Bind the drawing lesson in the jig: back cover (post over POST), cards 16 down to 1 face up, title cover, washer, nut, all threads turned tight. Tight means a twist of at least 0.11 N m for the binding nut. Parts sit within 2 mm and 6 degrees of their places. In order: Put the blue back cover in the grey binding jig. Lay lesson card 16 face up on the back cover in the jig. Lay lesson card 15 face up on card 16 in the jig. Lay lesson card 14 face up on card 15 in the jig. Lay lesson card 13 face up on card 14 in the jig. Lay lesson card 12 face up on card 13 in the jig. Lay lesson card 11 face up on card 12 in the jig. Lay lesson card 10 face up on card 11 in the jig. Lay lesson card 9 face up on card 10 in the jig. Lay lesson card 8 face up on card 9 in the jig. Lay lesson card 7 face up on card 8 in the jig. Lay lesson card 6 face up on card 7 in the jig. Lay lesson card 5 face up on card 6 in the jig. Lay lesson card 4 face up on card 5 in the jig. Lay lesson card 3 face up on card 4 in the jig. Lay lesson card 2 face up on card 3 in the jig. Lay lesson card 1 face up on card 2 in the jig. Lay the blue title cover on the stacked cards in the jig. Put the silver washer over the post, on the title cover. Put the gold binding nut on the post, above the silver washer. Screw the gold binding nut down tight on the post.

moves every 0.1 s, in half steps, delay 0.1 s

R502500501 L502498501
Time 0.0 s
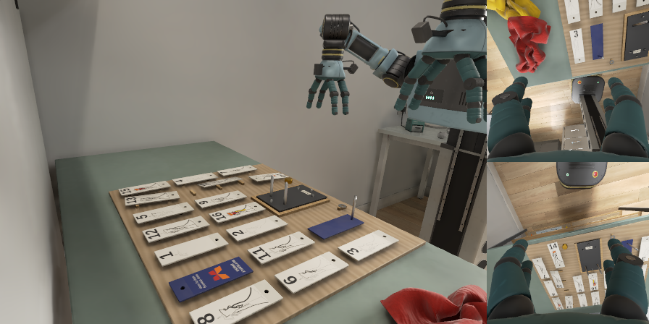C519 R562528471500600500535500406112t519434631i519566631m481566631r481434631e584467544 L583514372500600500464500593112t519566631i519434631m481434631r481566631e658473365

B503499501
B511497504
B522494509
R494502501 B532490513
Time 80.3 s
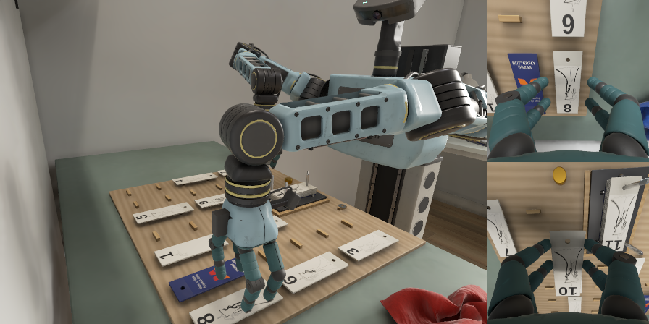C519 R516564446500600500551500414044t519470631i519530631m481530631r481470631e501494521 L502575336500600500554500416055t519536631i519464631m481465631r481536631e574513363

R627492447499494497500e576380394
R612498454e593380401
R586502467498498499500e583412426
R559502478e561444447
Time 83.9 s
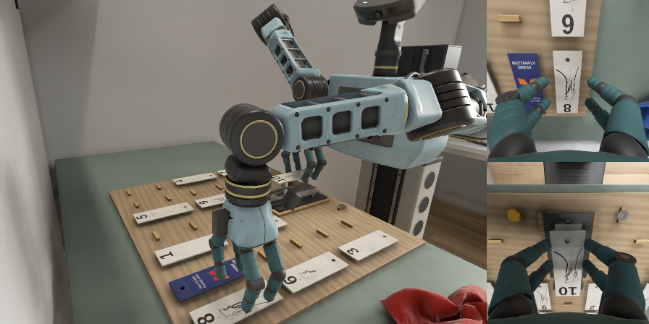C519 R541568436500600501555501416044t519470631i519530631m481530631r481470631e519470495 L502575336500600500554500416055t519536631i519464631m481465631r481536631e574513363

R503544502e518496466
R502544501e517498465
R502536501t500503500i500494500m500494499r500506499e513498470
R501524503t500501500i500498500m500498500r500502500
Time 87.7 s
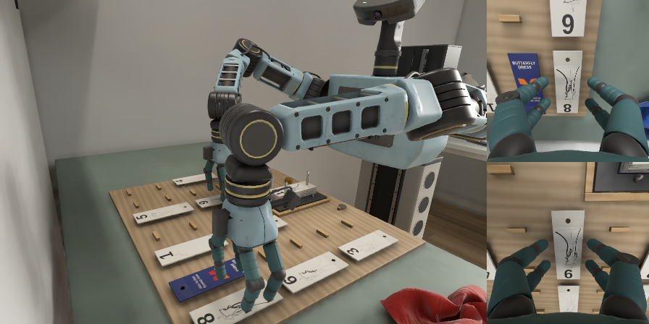C519 R488580427500600500554500416055t519464631i519535631m481536631r481464631e500494496 L502575336500600500554500416055t519536631i519464631m481465631r481536631e574513363

R502524501
Rt500505500i500495500m500495500r500505500
Rt500505500i500495500m500495500r500505500
Rt500501500i500498500m500498500r500501500
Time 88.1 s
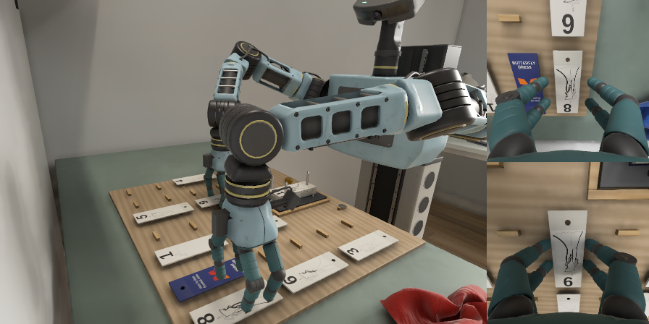C519 R488584427500600500554500416046t519469631i519531631m481531631r481468631e500496495 L502575336500600500554500416055t519536631i519464631m481465631r481536631e574513363

R502500501t500504499i500493499m500493499r500506499
R502498501t500505499i500491498m500491498r500508499
R502488501
R504472501t500505499
R517444504
R534418507m500493499
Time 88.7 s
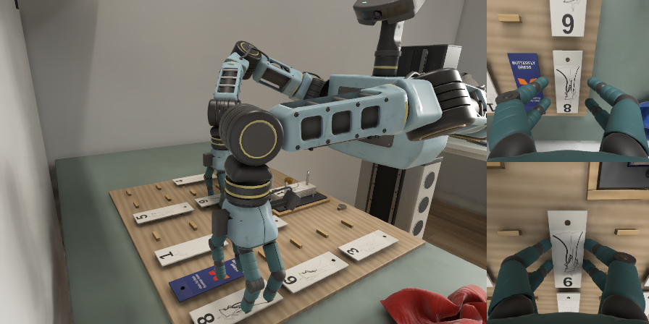C519 R488582427500600500554500416044t519470631i519530631m481530631r481470631e500495496 L502575336500600500554500416055t519536631i519464631m481465631r481536631e574513363

R561402510
R587398511
R613418515
R633444519
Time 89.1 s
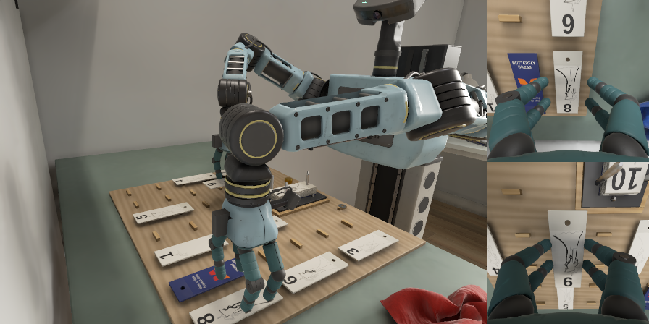C519 R495569428500600500554500416044t519470631i519530631m481530631r481470631e503488500 L502575336500600500554500416055t519536631i519464631m481465631r481536631e574513363

R646470521
R651486521
R646496521
R634500520
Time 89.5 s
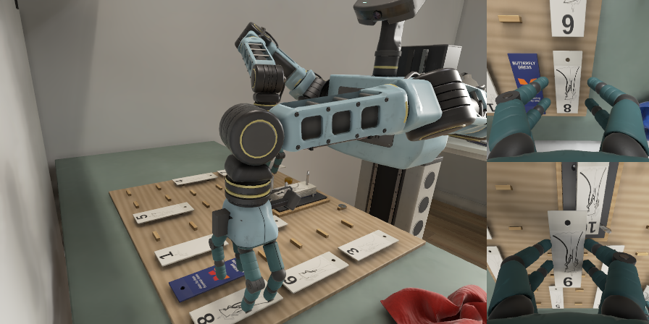C519 R516562430499600500554500416044t519470631i519530631m481530631r481470631e507481502 L502575336500600500554500416055t519536631i519464631m481465631r481536631e574513363

R607500518
R579502513e521480483
R546506507e514488487
R524510504e506494487
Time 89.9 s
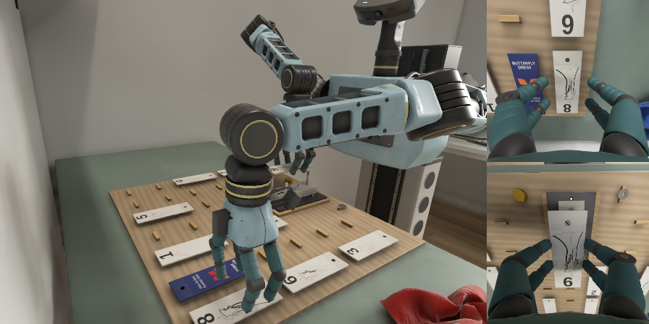C519 R534562433499600500554501416044t519470631i519530631m481530631r481470631e512476499 L502575336500600500554500416055t519536631i519464631m481465631r481536631e574513363

R509512504e501500491
R505512503e500500493
hold
hold
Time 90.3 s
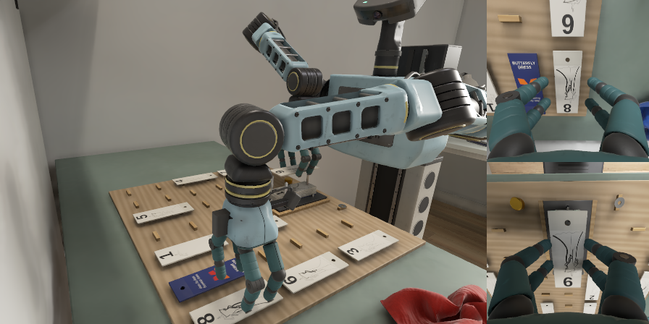C519 R536564433500600500554500416044t519470631i519530631m481530631r481470631e513475498 L502575336500600500554500416055t519536631i519464631m481465631r481536631e574513363

hold
hold
R498502499 L503506502
R497504498500498500500 L502514504
R497510498 L502530504
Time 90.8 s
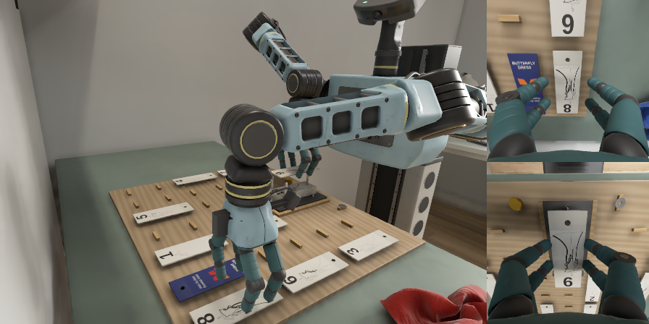C519 R536564433500600500554500416044t519470631i519530631m481530631r481470631e513475497 L502575336500600500554500416055t519536631i519464631m481465631r481536631e574513363

R498514499 L502542504
R500520500 L502542504
R502520501 L503534502
Re504500491 L503520502
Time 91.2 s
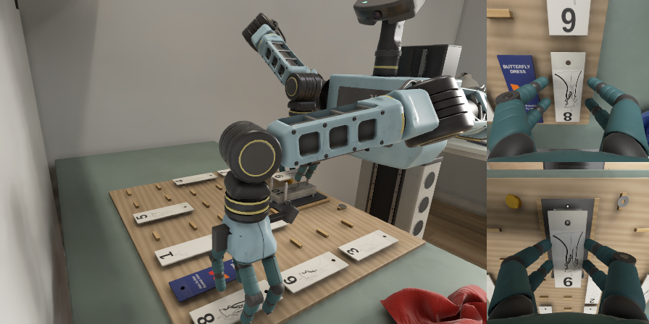C519 R536567432500600500555500416044t519470631i519530631m481530631r481470631e512476496 L502581336500600500554500416055t519536631i519464631m481465631r481536631e573515363

R502508501
L503502502
R502500501
hold
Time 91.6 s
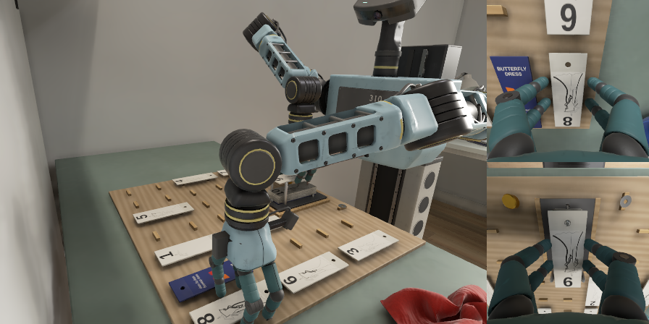C519 R536568432500600500555500416044t519470631i519530631m481530631r481470631e513476495 L502583336500600500554500416055t519536631i519464631m481465631r481536631e573517363

hold
R502506501 L502500504t500495500i500505500m500505500r500495500
R502516501e502498489 L502502504
R502530501e509496480 Lt500495500i500505500m500505500r500495500
R502540501e512496472 Lt500495500i500505500m500505500r500495500
R502540501e512496472 Lt500499500i500502500m500502500r500498500
